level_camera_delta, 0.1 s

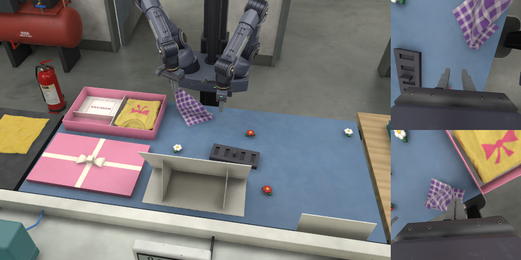R -96 1053 1412, 9 100 -1, -78 8 62, 2. L 130 1080 1306, 0 100 0, 17 0 99, 28. Base. Camera 1213, 0 69 73, 100 0 0

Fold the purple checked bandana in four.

R500500500500500500498 L495500500499497500500 B500500500
